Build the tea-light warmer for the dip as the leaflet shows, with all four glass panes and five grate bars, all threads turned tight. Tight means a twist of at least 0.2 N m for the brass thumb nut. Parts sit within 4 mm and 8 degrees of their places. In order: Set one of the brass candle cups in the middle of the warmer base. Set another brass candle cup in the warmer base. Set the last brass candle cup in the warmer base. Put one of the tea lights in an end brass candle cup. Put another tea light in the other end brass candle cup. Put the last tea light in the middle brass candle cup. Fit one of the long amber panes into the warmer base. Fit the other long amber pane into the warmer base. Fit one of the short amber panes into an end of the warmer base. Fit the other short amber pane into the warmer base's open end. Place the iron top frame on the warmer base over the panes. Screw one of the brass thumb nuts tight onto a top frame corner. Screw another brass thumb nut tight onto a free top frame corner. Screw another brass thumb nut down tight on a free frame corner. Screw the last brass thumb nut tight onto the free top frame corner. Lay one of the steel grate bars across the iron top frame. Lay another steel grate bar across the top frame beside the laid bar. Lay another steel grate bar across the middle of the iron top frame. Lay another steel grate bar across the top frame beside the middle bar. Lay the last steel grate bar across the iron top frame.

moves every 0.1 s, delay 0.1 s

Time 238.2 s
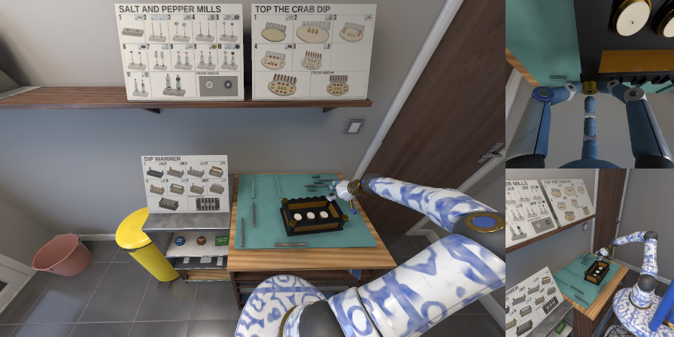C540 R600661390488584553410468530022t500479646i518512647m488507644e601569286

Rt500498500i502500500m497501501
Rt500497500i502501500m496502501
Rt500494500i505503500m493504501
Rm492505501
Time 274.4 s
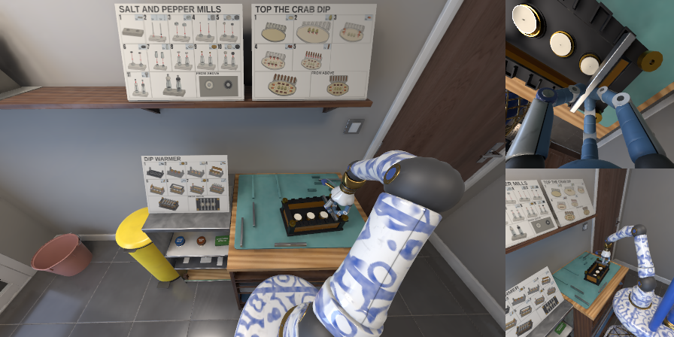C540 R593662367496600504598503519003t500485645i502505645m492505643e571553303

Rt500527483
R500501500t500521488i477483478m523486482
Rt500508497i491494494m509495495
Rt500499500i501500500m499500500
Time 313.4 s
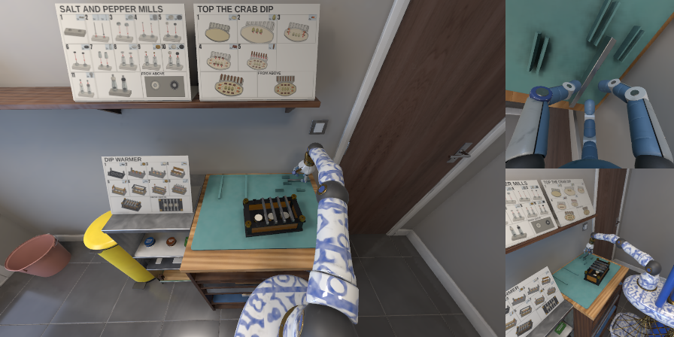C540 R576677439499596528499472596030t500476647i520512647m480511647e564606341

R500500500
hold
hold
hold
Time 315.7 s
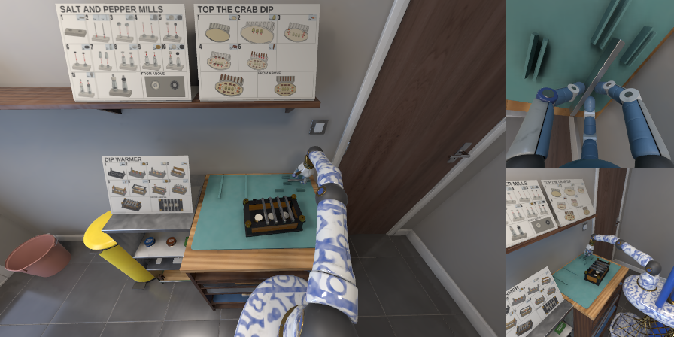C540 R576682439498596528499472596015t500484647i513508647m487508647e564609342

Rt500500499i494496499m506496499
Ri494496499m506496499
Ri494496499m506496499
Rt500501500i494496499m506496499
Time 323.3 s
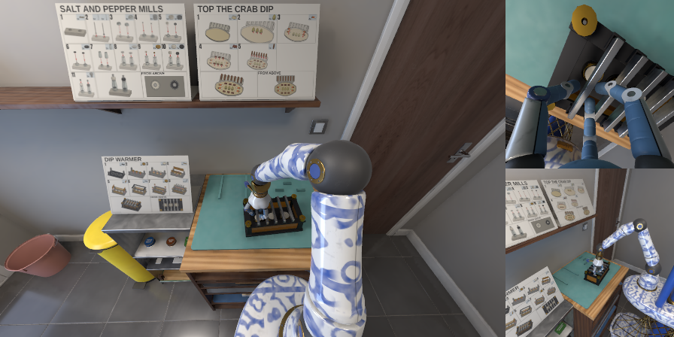C540 R508663365499600507599500511027t500475646i516510646m483510646e535547306

R500490500t500504500
R500481499
R502472497
R504467493499500500500
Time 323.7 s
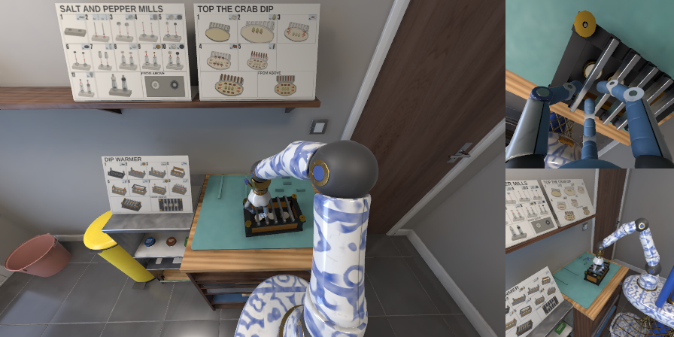C540 R508656365499600507599500511026t500479646i518511646m482511647e536544301

R509465485498500500500
R514466477497500499500
R517468472496500499500
R518470470496500499500
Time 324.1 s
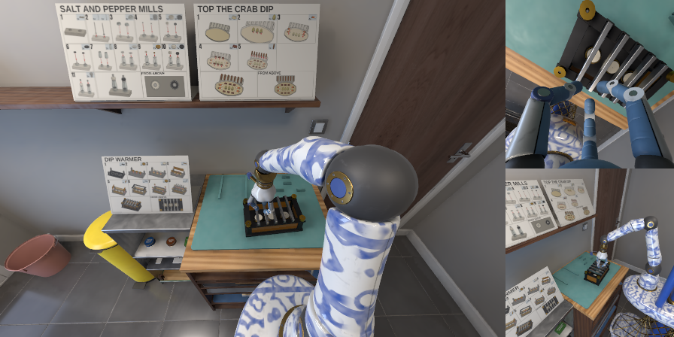C540 R512643358499600505599500511026t500479646i518511646m482510647e536540291

R516476475496500499500
R511483482
R506491491
hold
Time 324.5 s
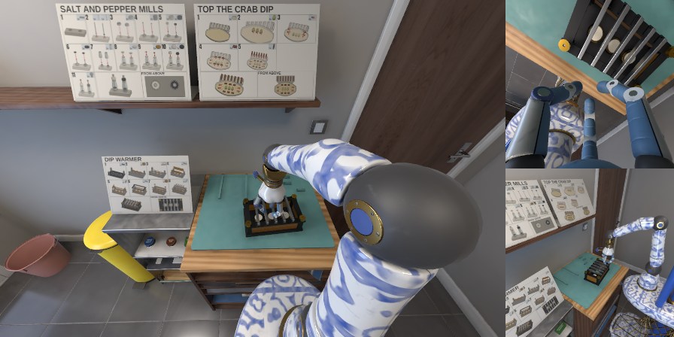C540 R517634348500600501599500511026t500479646i518511646m482510647e536536277

hold
R500500500
R501499499t500497500i503501500m497502500
R503496495t500491500i508504500m492504500
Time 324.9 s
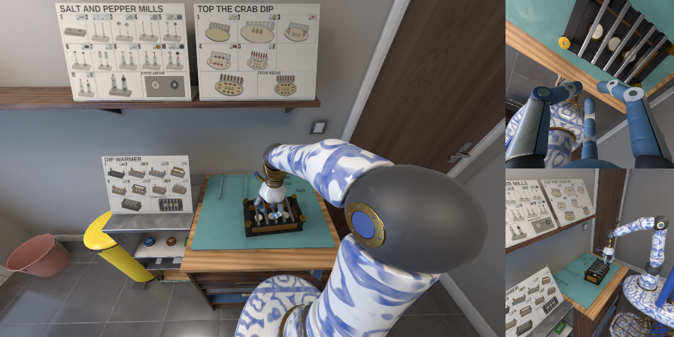C540 R518633348500600501599500511026t500479646i518511646m482511647e536536276

R506493491t500486500i512507500m488507500
R506493491t500483500i515509500m485509500
R504494493t500486500i513508500m487508500
R502497497i509505500
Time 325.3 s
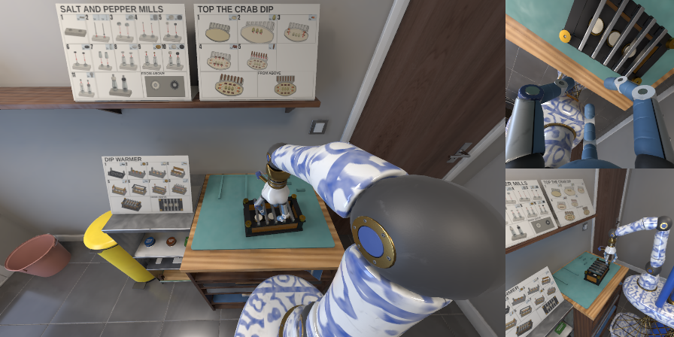C540 R520631345500600501599500511056t500463646i531518647m469518647e535535272

hold
hold
hold
hold
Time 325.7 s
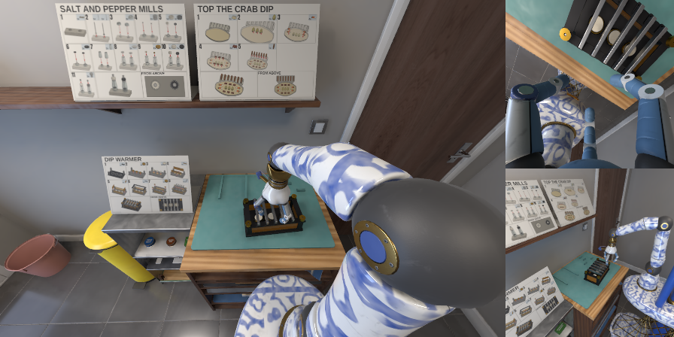C540 R520631344500600501599500511069t500457646i537522647m463522647e535535271

hold
hold
hold
hold
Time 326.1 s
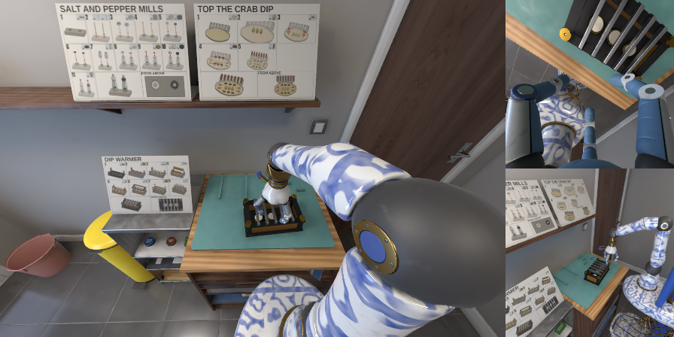C540 R520631344500600501599500511070t500457646i537522647m463522647e535535271

hold
hold
hold
hold
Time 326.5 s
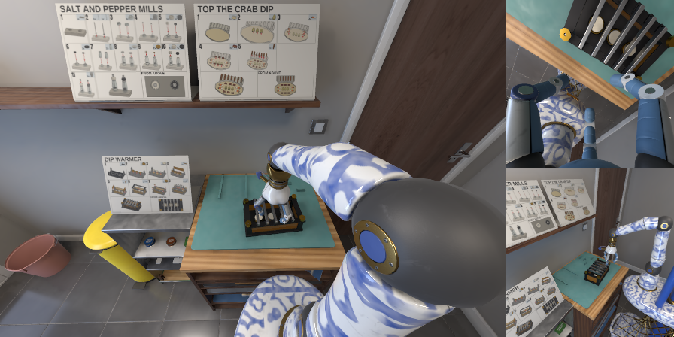C540 R520631344500600501599500511070t500457646i537522647m463522647e535535271

done
